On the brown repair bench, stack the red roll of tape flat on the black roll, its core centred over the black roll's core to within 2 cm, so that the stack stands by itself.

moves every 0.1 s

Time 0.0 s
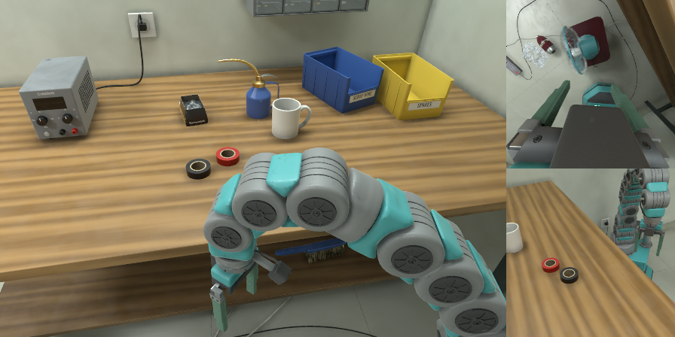C538 R492658342500600500557500582080e551593332

R501499500
R501496500
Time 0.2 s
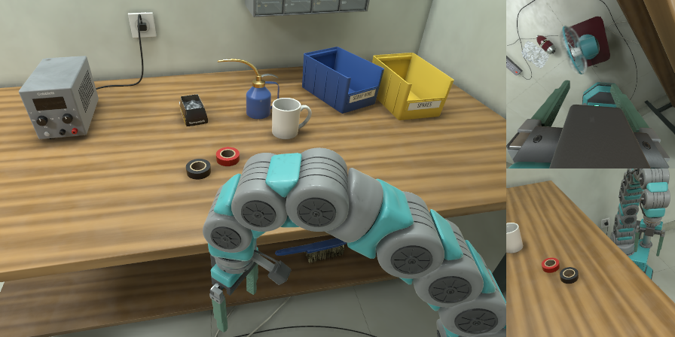C538 R492658342500600500557500582080e551593332

R501490501e500492500
R501483501e500483500
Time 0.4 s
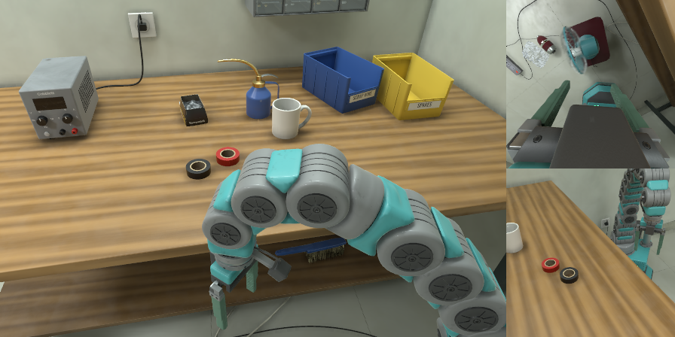C538 R492655343500600500557500582080e550592331

R501476500e500478500
R501472500e499478500
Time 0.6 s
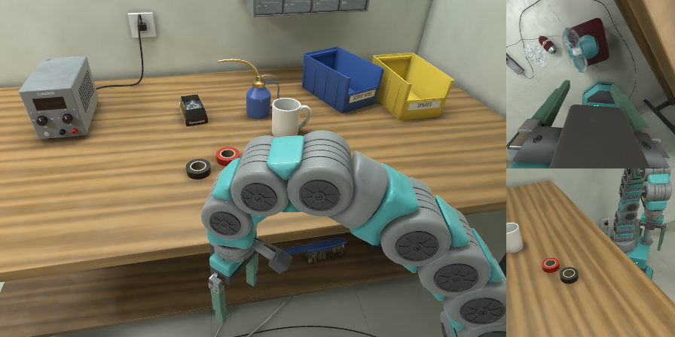C538 R492649342500600500557500582080e550587332

R501474500e499479499
R501478500e499480499
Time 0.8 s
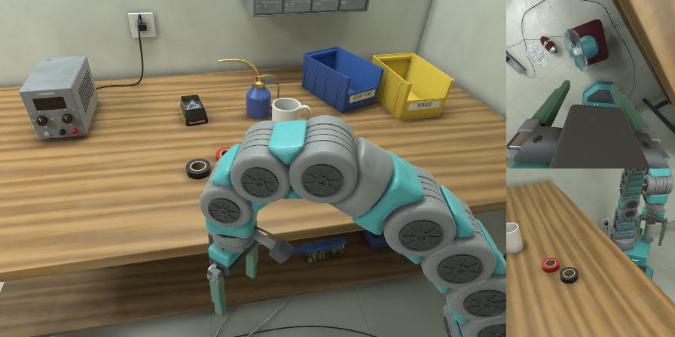C538 R492644343500600500557500582080e550582331

R501480500e500480500
R501479500e500479500
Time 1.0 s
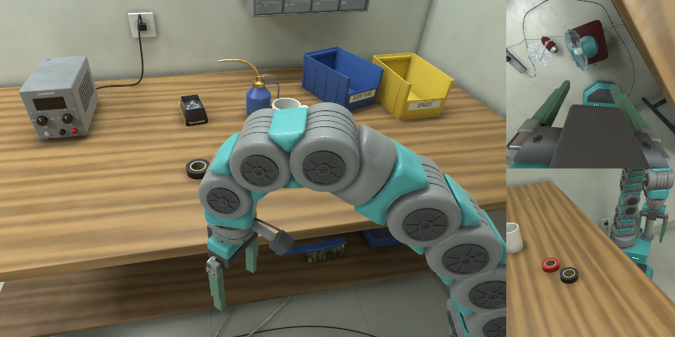C538 R492640342500600500557500582080e550578331

R502479500e500479500
R502484501e501480500
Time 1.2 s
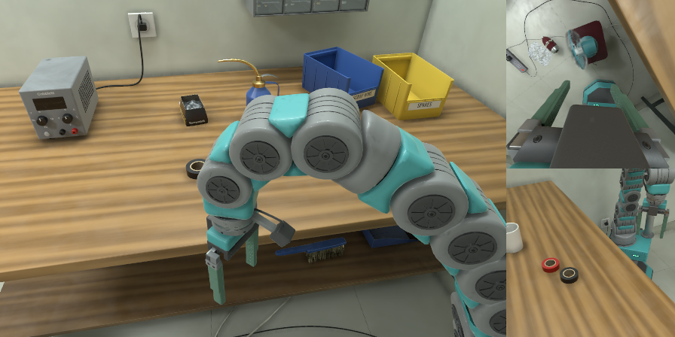C538 R492635342500600500557500582080e550573331

R501492500e501488500
hold
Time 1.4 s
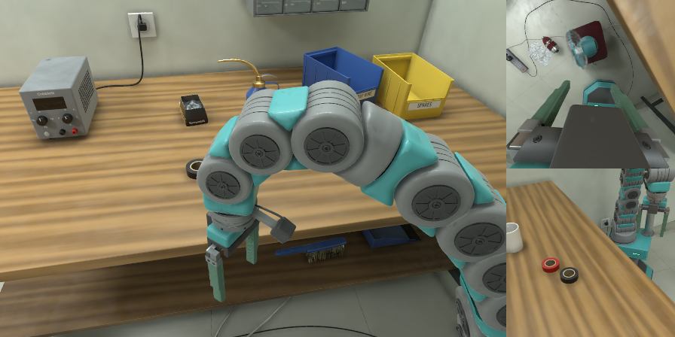C538 R492634342500600500557500582080e551570332

hold
hold
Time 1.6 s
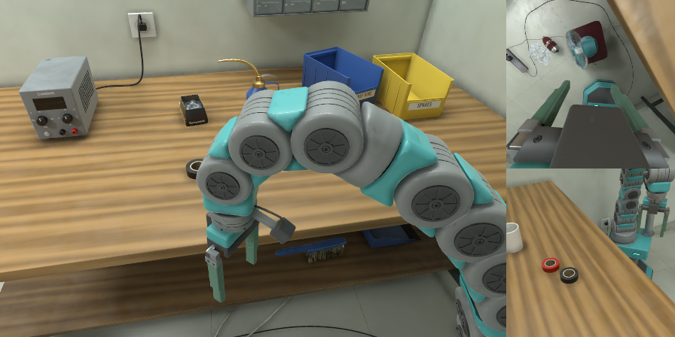C538 R492635342500600500557500582080e551570332

hold
R500498511501501501500
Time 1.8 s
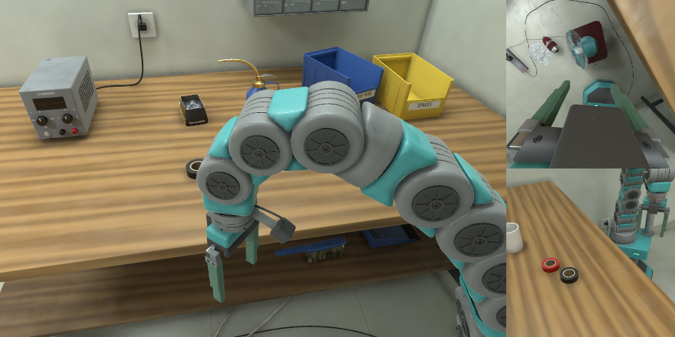C538 R492634343500600500557500582080e551570332

R500498524502501502500
R499499536503502504500
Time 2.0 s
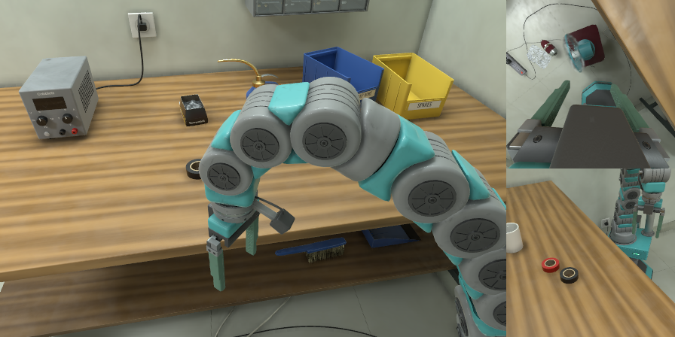C538 R492634349498600502558499581080e551570334

R498498544504503506500
R498498550506504507500
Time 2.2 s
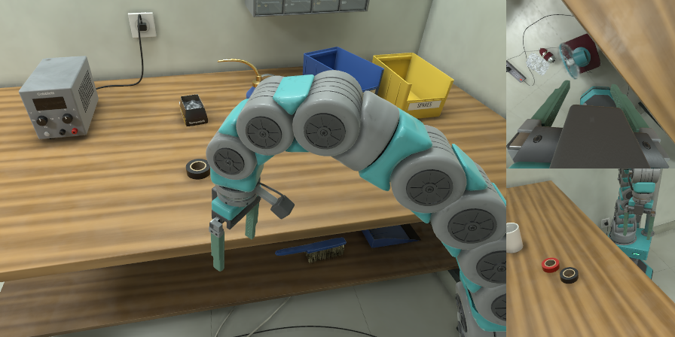C538 R491634360494600505560500580080e552570338

R498498555508505508500
R497498557509506509500
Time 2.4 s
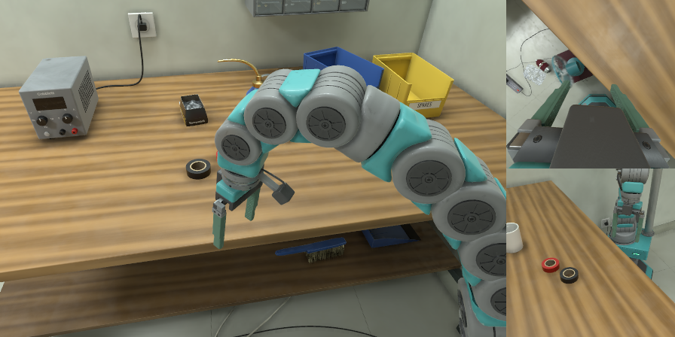C538 R490634372488599511564499577080e554570342

R497498557509506509500
R497498557509506510500
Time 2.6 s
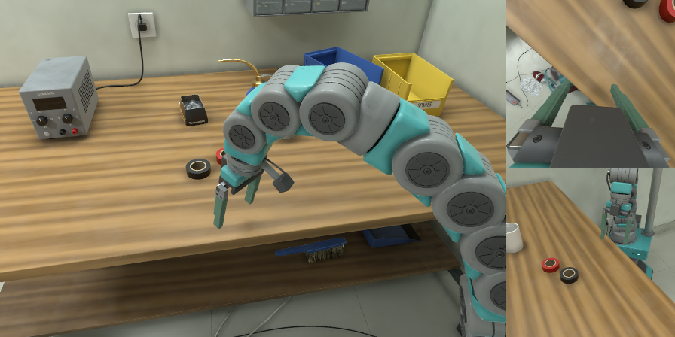C538 R490634385482597518567498574080e556571346

R497498557509506510500
R497497557509506510500
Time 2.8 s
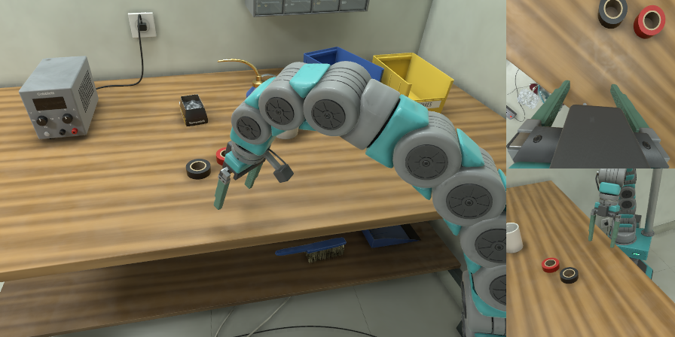C538 R489633397476594525570499571080e558571350

R497498557509506509500
R498498557508505508500
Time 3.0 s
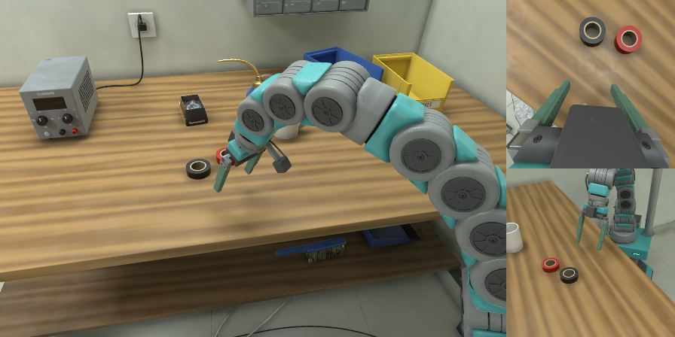C538 R488633410472591532574499568080e559573354

R498498555506504507500
R498498551505503505500
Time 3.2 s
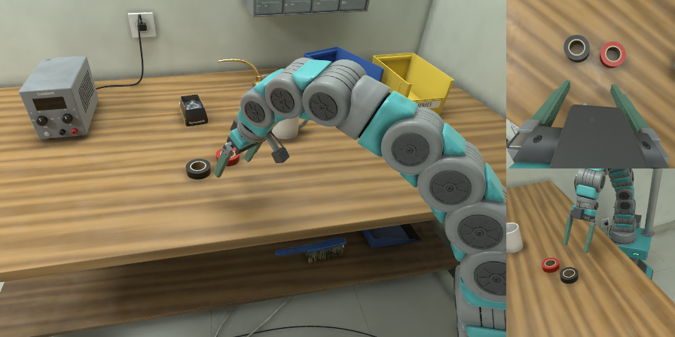C538 R487632422469588536575500566080e559575360

R499499545503501503500
R499499537502501502500
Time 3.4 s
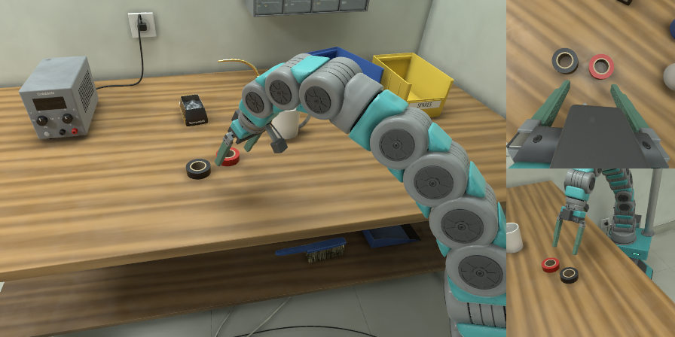C538 R487632431468587537576500565080e557577366

R500500529
R500498521
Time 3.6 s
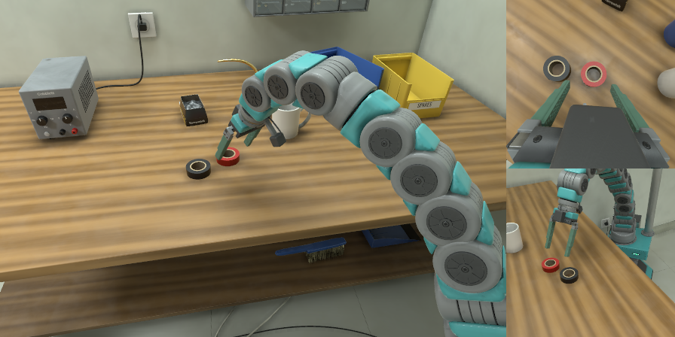C538 R487632437467587538576500565080e555579370

R500499513
R500500506
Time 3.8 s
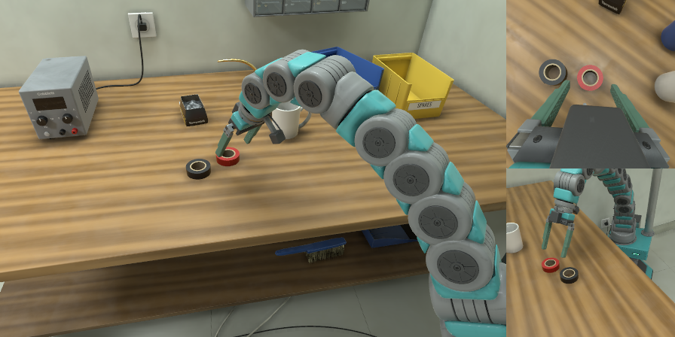C538 R487632439468587538576500565080e554581372

hold
hold
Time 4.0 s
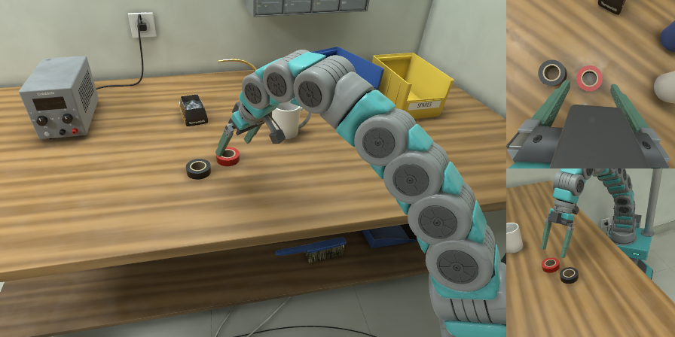C538 R487632439467587538576500565080e554581372

R500498500
hold
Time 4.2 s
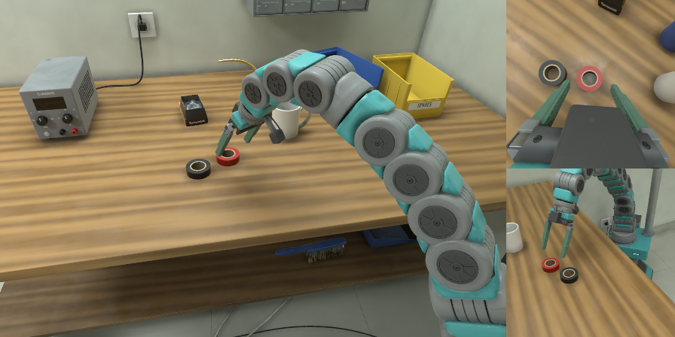C538 R487632440467587538576500565080e554581372

R497501502
R493504505500499500500
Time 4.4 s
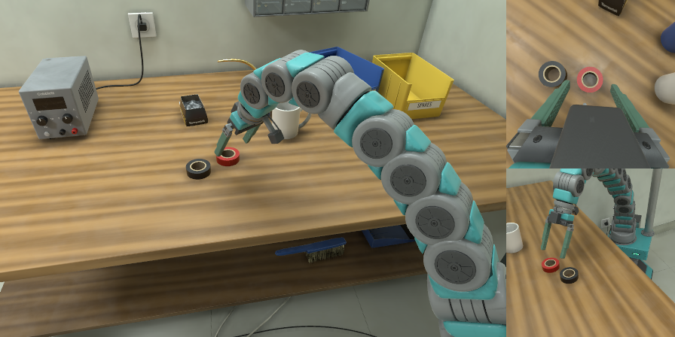C538 R486633440467587538576500565080e553581372

R492511507
R493516508
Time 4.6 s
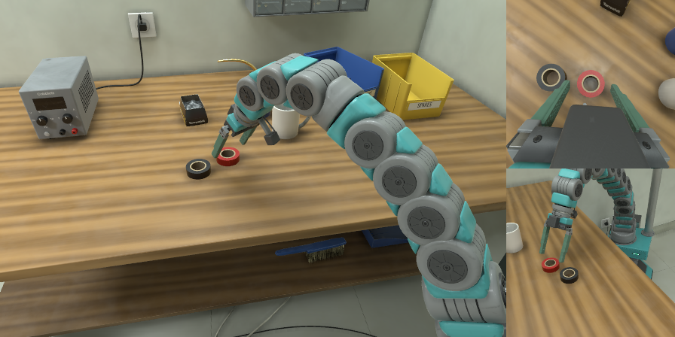C538 R484636442467587538576500566080e551583374

R495516507
R497513505
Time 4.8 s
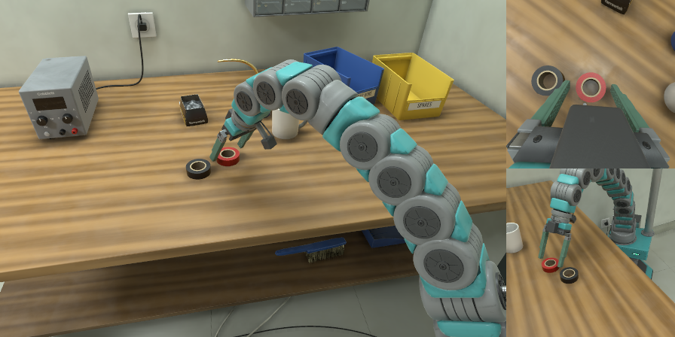C538 R482639443467587538575500566080e550585375

R499509503
R500505502
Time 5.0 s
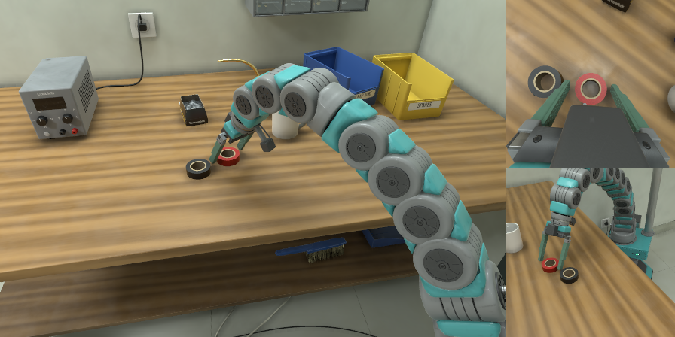C538 R482641444467587538575500566080e550586376

R500502501
hold
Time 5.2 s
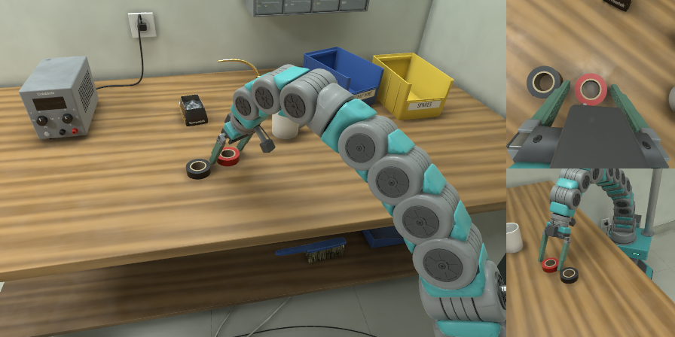C538 R482642444467587538576500566080e549586376

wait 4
R502499500
hold
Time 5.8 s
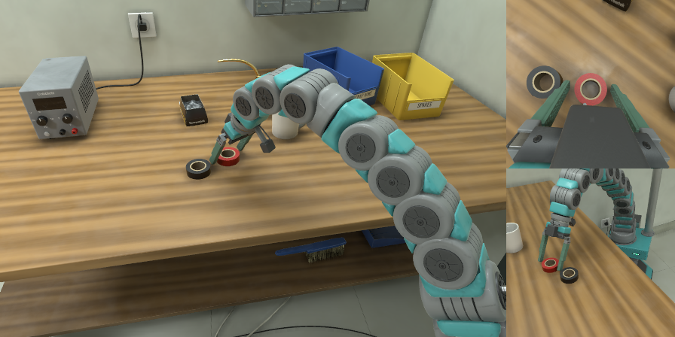C538 R482642444467587538576500566080e550586376

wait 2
R501499500500500500460
R501499500500500500460
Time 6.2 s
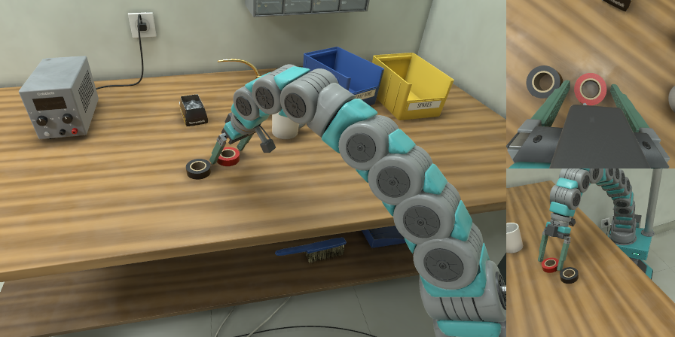C538 R482642444467587538576500566080e550586376

R501499500500500500460
R501499500500500500460
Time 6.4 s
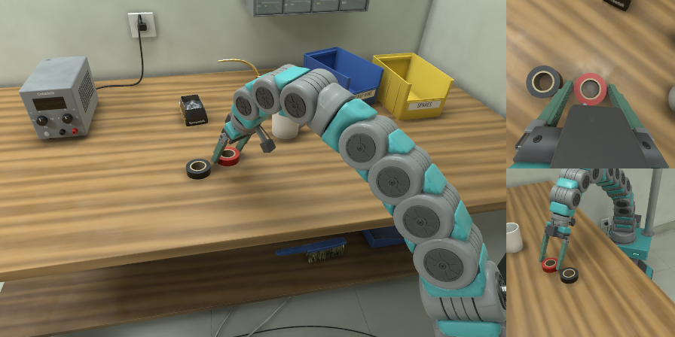C538 R482642444467587538576500566065e550586376

R501499500500500500460
R501499500500500500490
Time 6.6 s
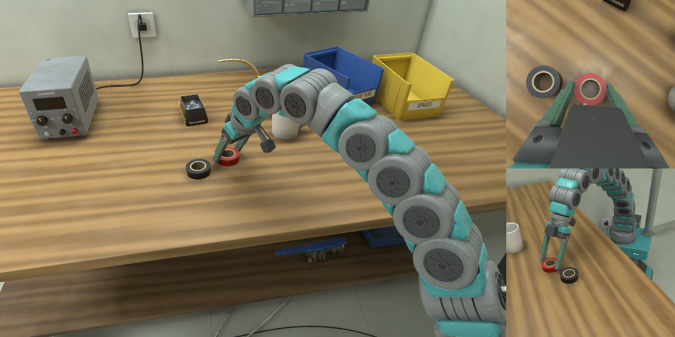C538 R482642444467587538576500566061e550586376

R501495501500500500490
R502489502500500500490
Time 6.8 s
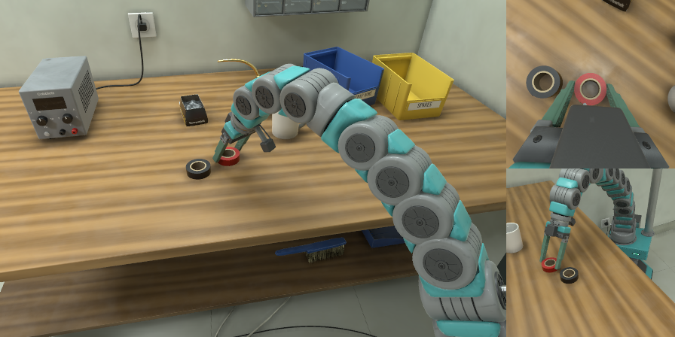C538 R482641444467587538576500566061e549586376

R499483499
R492478493
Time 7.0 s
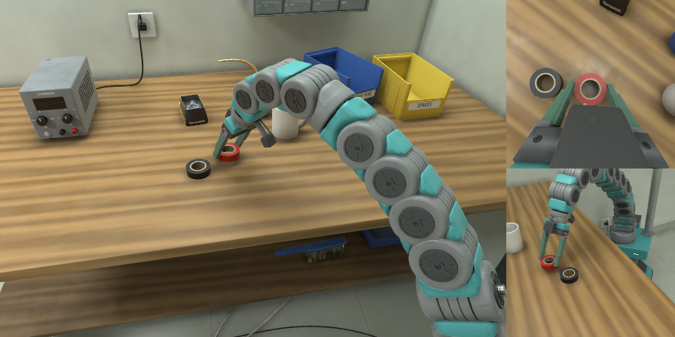C538 R482637444467587537576500566061e548586376

R482479485
R472483477
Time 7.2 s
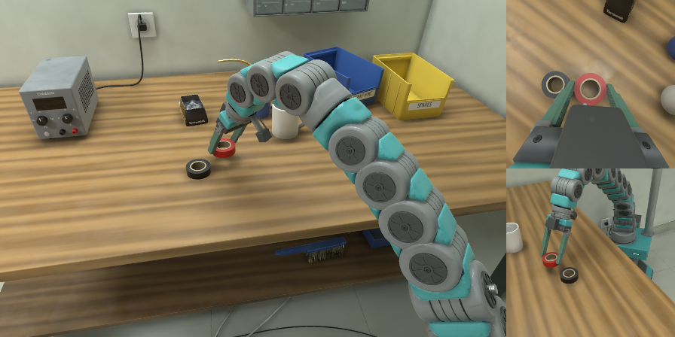C538 R478633441468587537576500566061e544586374

R469489476
R474496480
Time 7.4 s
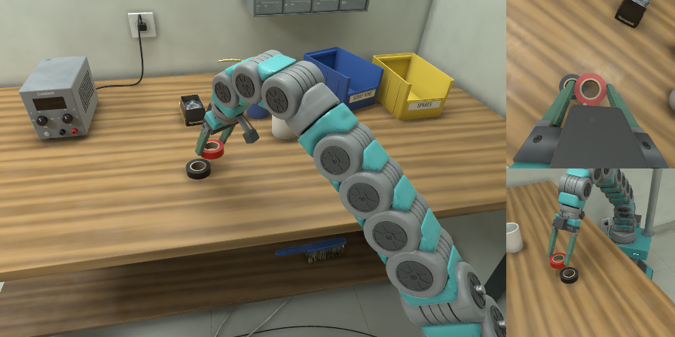C538 R471631436468587538576499565061e537589371

R481496484500500501500
R488499489
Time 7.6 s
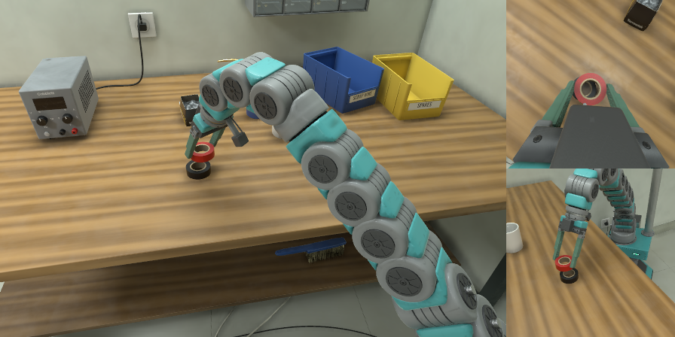C538 R466630432468587538576500565061e533590369

R493498495
hold
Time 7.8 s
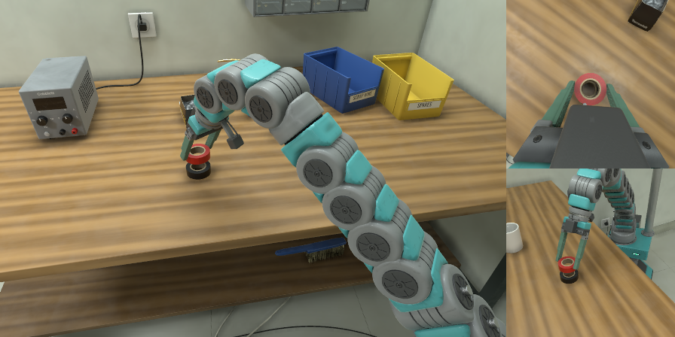C538 R464630431467587538576500565061e531591369

R501499500
hold
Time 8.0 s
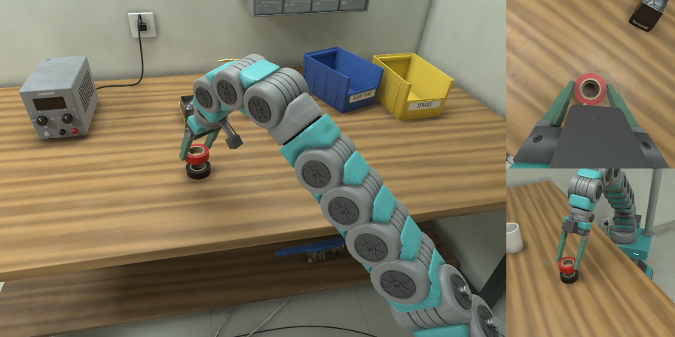C538 R464630431467587538576500565061e531591369

hold
hold
hold
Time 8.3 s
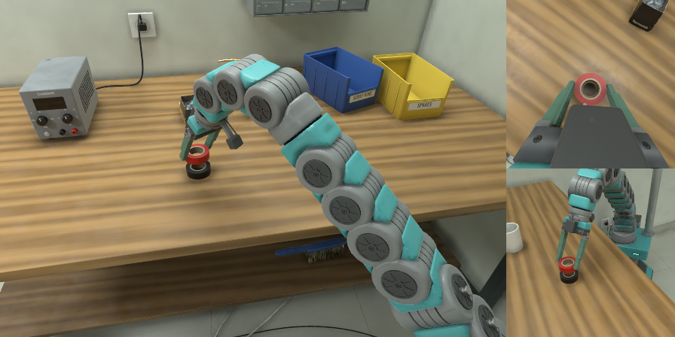C538 R464630431467587538576500565061e531591369

R501498501
hold
